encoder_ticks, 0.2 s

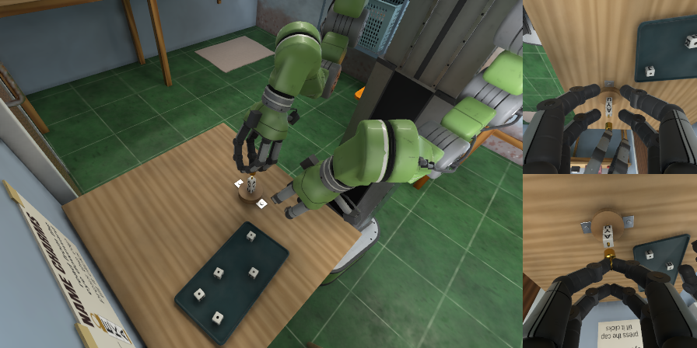R joints -26 -14 58 87 119 139 56, 497 -27 126, 39 5 -92, -5 100 3, 0, tips 18 -4 146, 18 8 146, -18 5 145, -18 -4 145. L joints -1 -19 69 74 139 159 -46, 466 89 116, 6 -42 -91, 99 14 -1, 24, tips 18 20 146, 18 -20 147, -18 -19 146, -18 20 147. Torso joints 661. Base. Camera 735 281 571, -43 -47 -77, -81 58 9
1747,1885,2706,3039,3399,3633,2689,0,18,-4,146,18,8,146,-18,5,145,-18,-4,145,2041,1829,2832,2888,3625,3852,1524,24,18,20,146,18,-20,147,-18,-19,146,-18,20,147,661,0,0,2048

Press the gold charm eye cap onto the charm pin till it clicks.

1770,1895,2709,3020,3421,3657,2674,0,18,21,131,18,-27,122,-18,-27,122,-18,27,123,2041,1829,2832,2888,3625,3852,1524,24,18,20,146,18,-20,147,-18,-19,146,-18,19,147,661,0,0,2048
